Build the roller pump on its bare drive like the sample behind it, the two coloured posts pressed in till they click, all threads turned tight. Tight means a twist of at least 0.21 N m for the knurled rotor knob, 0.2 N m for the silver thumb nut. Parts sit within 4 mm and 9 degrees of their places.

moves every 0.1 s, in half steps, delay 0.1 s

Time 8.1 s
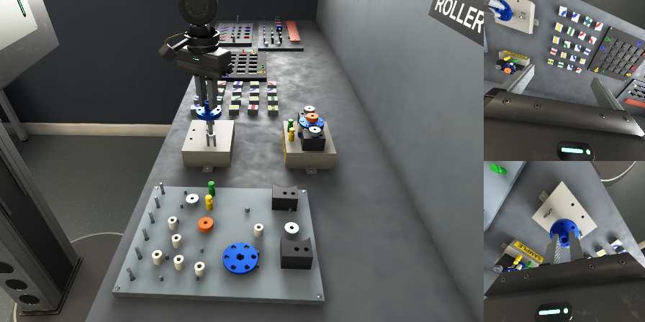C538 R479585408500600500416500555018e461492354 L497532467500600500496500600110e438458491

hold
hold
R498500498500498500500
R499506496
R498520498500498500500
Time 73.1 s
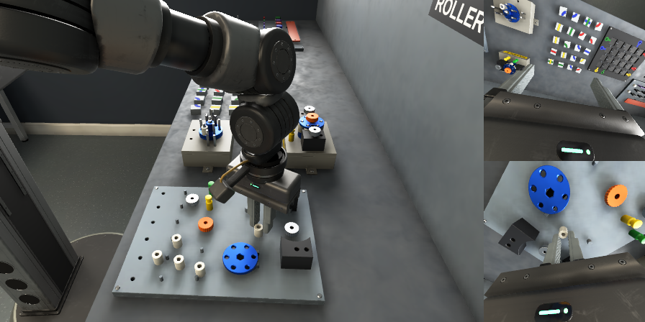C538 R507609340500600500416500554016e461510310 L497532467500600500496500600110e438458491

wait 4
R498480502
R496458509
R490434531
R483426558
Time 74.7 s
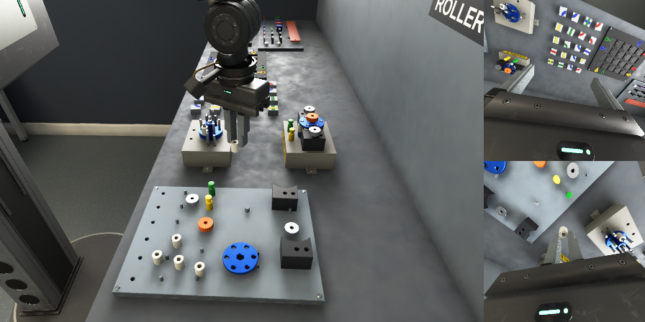C538 R496586376500600500416500555015e463496328 L497532467500600500496500600110e438458491

R463494617e500488596
R465498616e495488601
R467502610e491494600
R470508602e490508592
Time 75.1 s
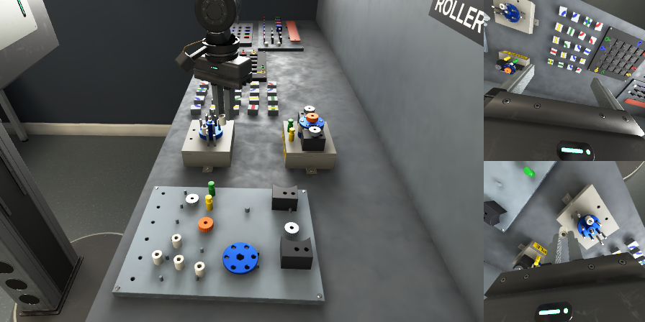C538 R488585398500600500416500554015e463494347 L497532467500600500496500600110e438458491

R478518573e493516566
R485526544
R495520515
hold
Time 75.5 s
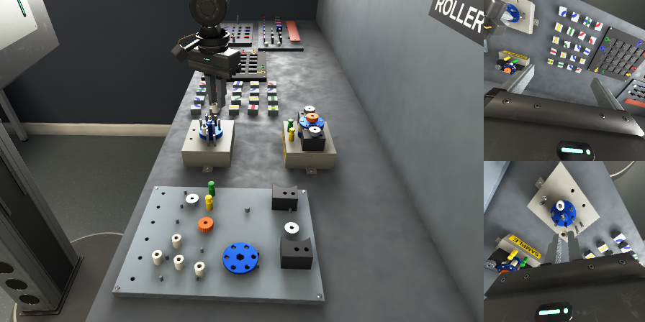C538 R484587414500600500416500555015e461496361 L496532467500600500496500600110e438458491

hold
hold
hold
R500510500
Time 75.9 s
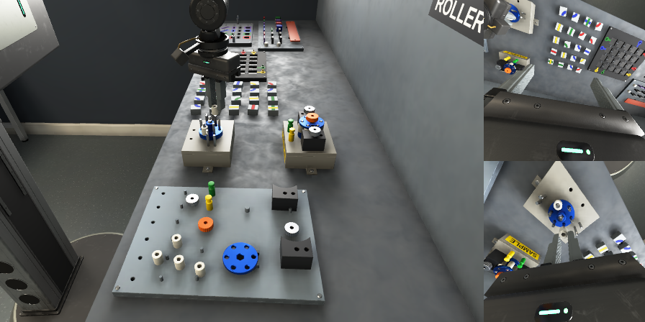C538 R484589414500600500416500554015e461497361 L497532467500600500496500600110e438458491

R500522500
R500530500
R500530500
R498530500
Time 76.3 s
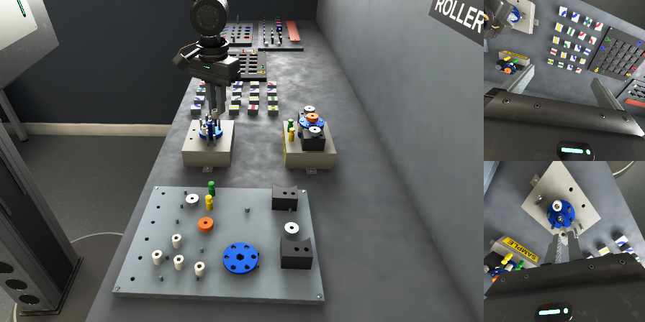C538 R484592414500600500416500555015e462499362 L497532467500600500496500600110e438458491

R498526502
R500516502
hold
hold
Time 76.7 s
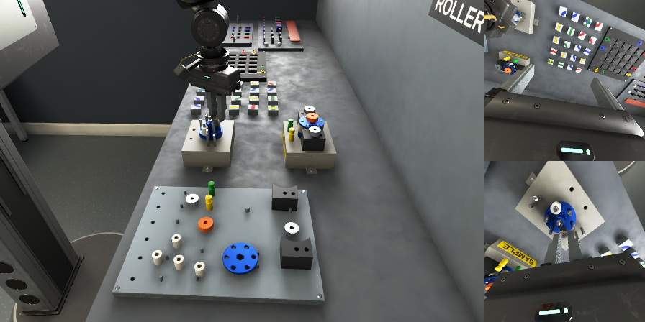C538 R483597415500600500416500555015e462503362 L497532467500600500496500600110e438458491

hold
hold
hold
hold
R500500498500500500510
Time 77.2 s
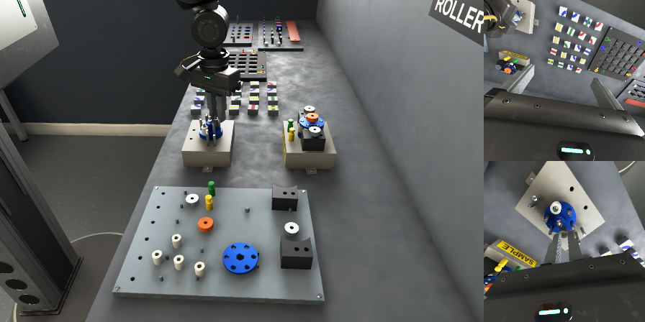C538 R484597415500600500416500554015e462503362 L497532467500600500496500600110e438458491

R500500498500500500505
hold
R498500500
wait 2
R500496500
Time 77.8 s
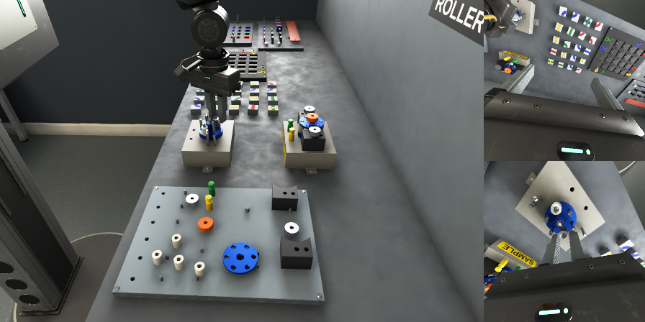C538 R483597414500600500416500554020e462503362 L497532467500600500496500600110e438458491

R500482500
R500460500
R498434498500496500500
R496418487500492500500
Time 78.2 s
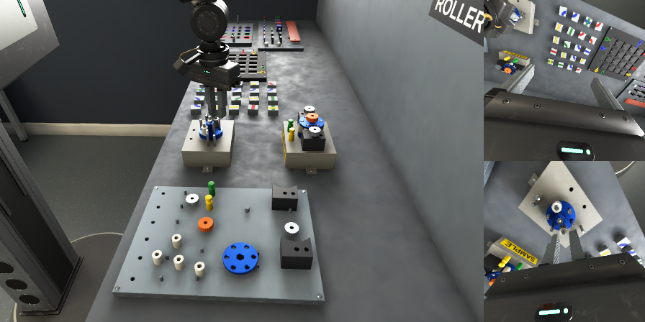C538 R483592415500600500416500554020e462501361 L497532467500600500496500600110e438458491

R493432452500488500500e496442448
R486460414500486500506e502458415
R483486389500484500500e503470391
R482496382500484500500
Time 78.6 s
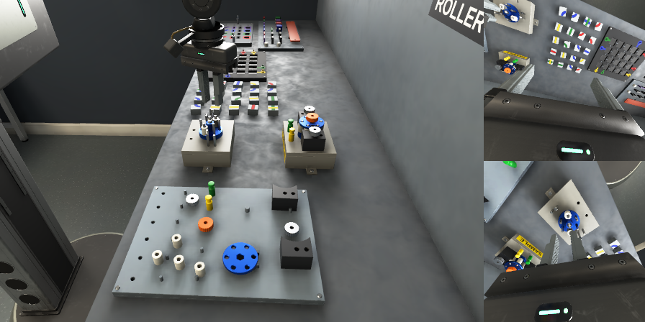C538 R482581404500600500412500547026e461491352 L496532467500600500496500600110e438458491

R480502382500484502500
R479502386498484502500
R481504388498482500500
R481508388500482500500
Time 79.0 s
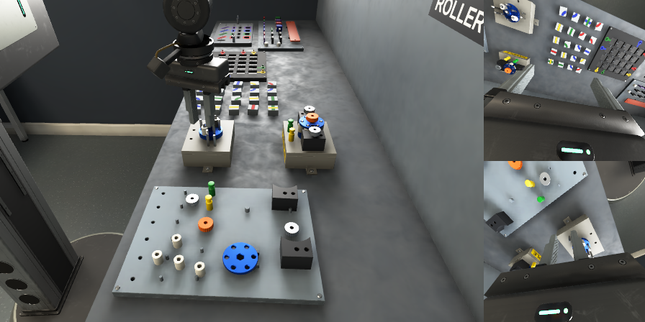C538 R478581381500600500407500537026e461488330 L497532467500600500496500600110e438458491

R481514386500482502500e473500397
R481520386500482502500e470504403
R480526390500484500500e467510406
R482530393500484500500
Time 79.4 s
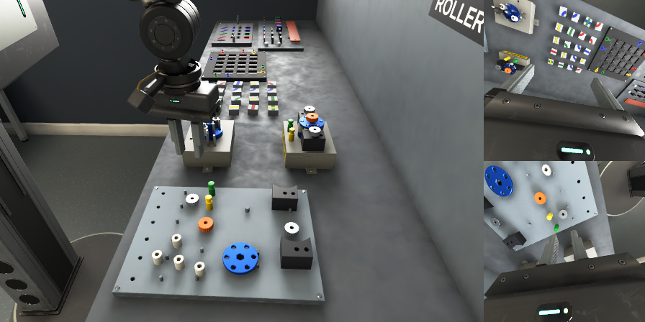C538 R475584359500600500403500525026e456489309 L497532467500600500496500600110e438458491

R482540395498484500500
R483548399498484500500
R485560411500484500500
R487566428500484500500
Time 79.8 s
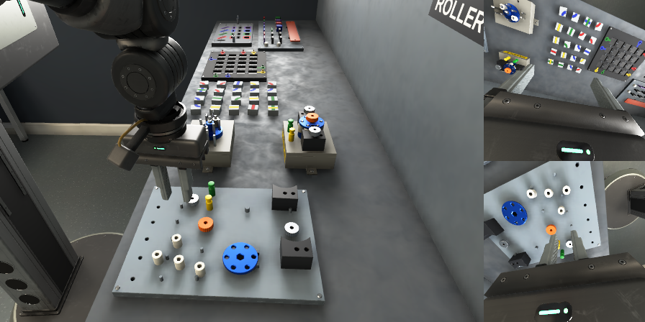C538 R471593339500600500401500514026e449494292 L496532467500600500496500600110e438458491

R493562454500486500500
R496548477498488500500
R499528494
hold
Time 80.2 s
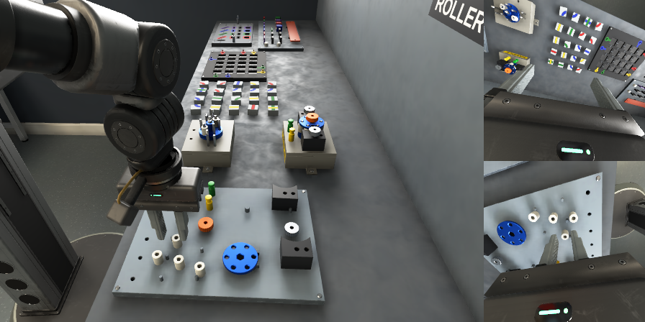C538 R470603330500600500400500506026e446502284 L497532467500600500496500600110e438458491

hold
hold
hold
R500502500
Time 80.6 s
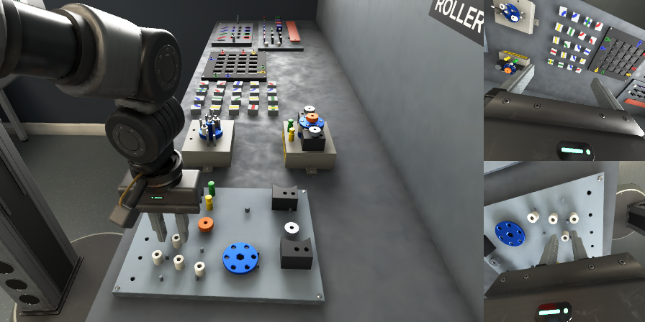C538 R470604330500600500400500505026e446503284 L496532467500600500496500600110e438458491

R502508500
R502518500
R500524500
R498520500
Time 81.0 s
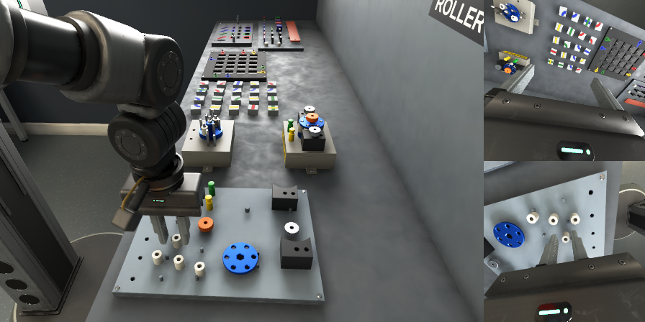C538 R470606330500600500400500505026e447504284 L497532467500600500496500600110e438458491

hold
hold
R500498500500500500474
hold
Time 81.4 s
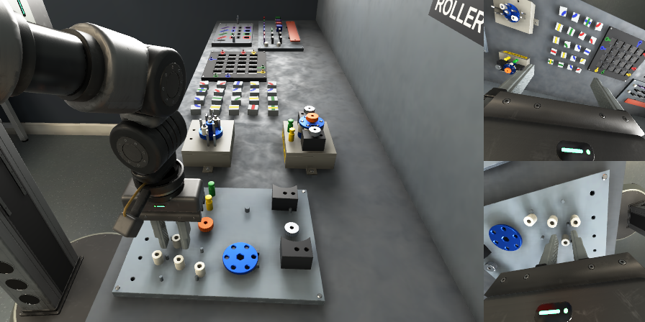C538 R470609330500600500400500505026e447506285 L497532467500600500496500600110e438458491

R500500500
hold
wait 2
R500484500500494500500
R501464504500490500500
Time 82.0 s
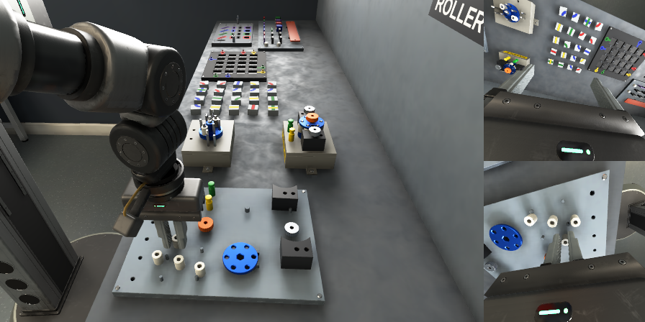C538 R470608330500600500400500505014e447506285 L497532467500600500496500600110e438458491

R504440521500486500500
R506428542500484500500
R511430569500482500500
R515440589500482500500
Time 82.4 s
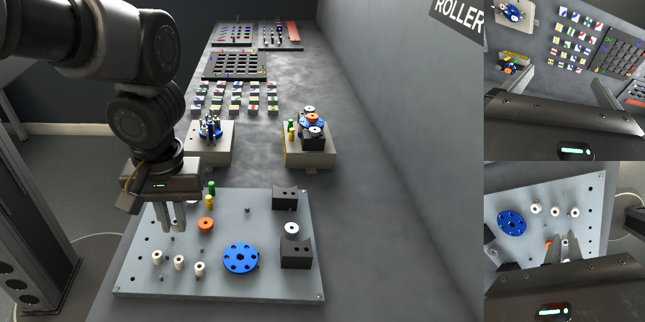C538 R471599334500600500400500497014e447500286 L496532467500600500496500600110e438458491

R519454600500482502500e539462585
R522462606500482500500e539466595
R520474608500480500500e537476595
R520480610500480500500e534486596
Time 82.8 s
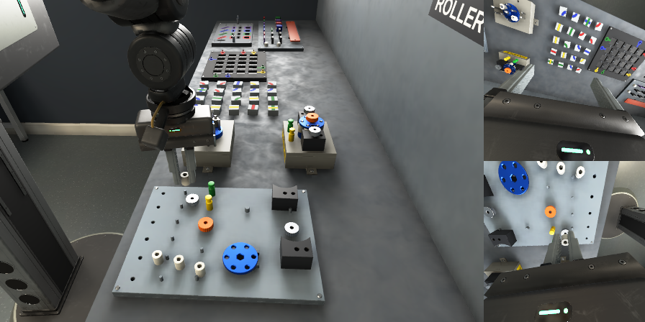C538 R474589350500600500401500486014e454492302 L497532467500600500496500600110e438458491

R519486612502480500500e531492604
R521492612502482500500
R521496614500482500500
R520498610500482500500
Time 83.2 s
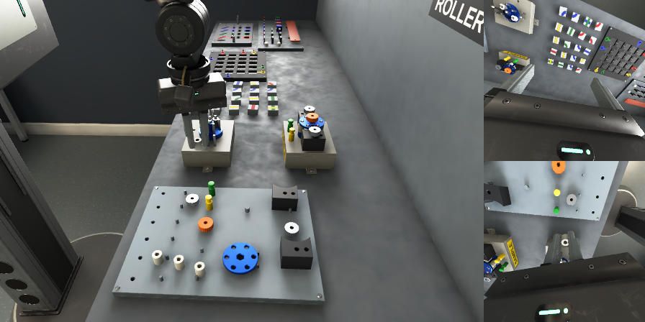C538 R478586374500600500404500471014e460490322 L497532467500600500496500600110e438458491

R518502605500482498500
R518506597502484498500
R512514574500484498500
R509516547500486500500
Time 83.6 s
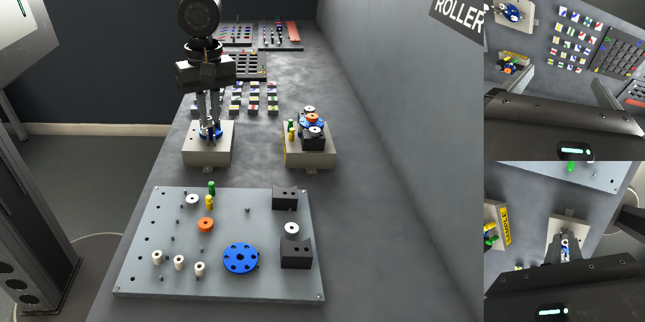C538 R482586395500600500408500460014e462492342 L497532467500600500496500600110e438458491

R504514521
hold
hold
hold
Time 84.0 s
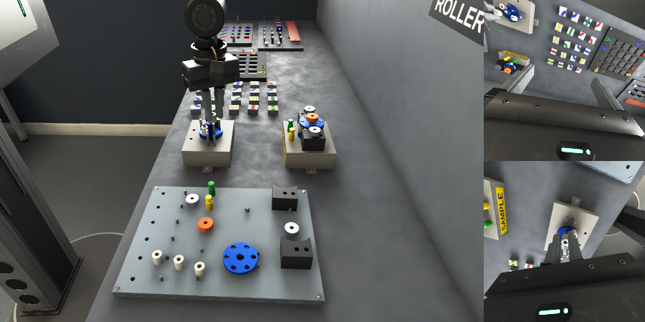C538 R483588401500600500411499454014e463494349 L497532467500600500496500600110e438458491

hold
R500510500
R500522500e501508504
R500532500
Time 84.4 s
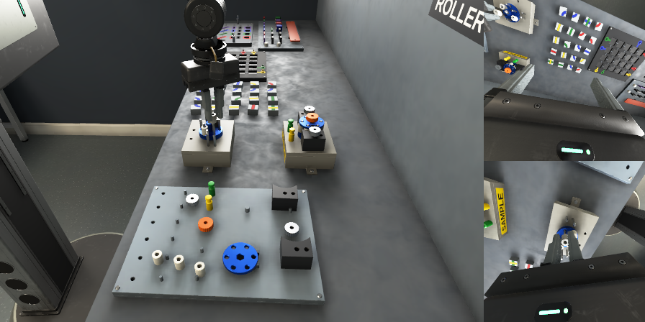C538 R483589401500600500411500454014e463494349 L497532467500600500496500600110e438458491

R500532500
R500530500
R500526500
R500516500
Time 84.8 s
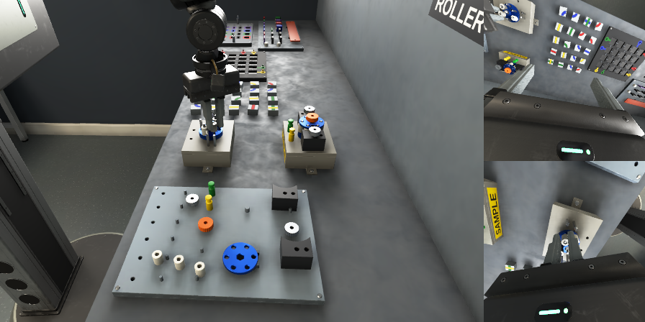C538 R483594401500600500411500454014e463498350 L497532467500600500496500600110e438458491

hold
hold
hold
hold
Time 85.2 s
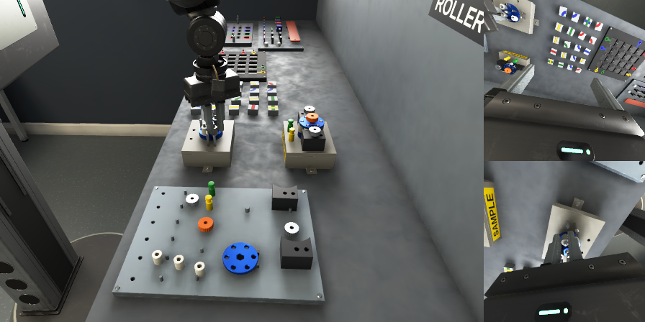C538 R483597401500600500411500455014e464499350 L496532467500600500496500600110e438458491

hold
R498502500500500500510
R498502500500500500506
hold
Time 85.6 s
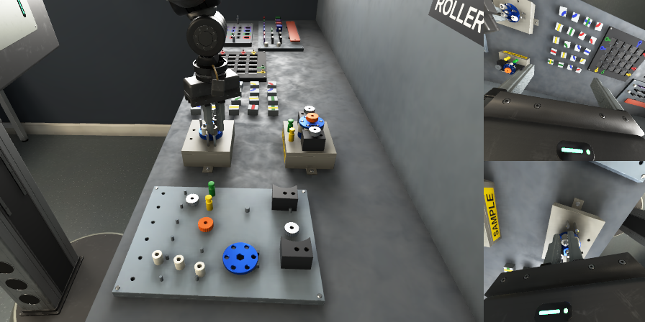C538 R483597401500600500411500455014e464499350 L497532467500600500496500600110e438458491

hold
hold
hold
hold
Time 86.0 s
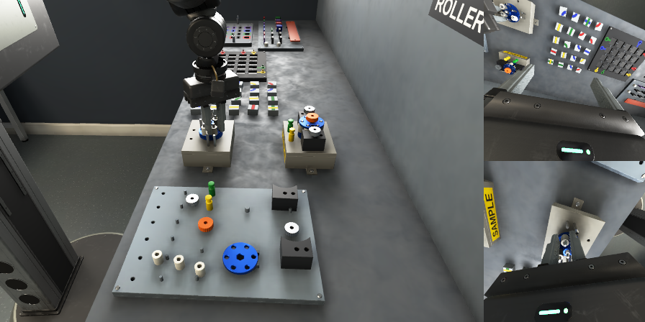C538 R483597401500600500411500454020e464500350 L497532467500600500496500600110e438458491

hold
hold
hold
hold
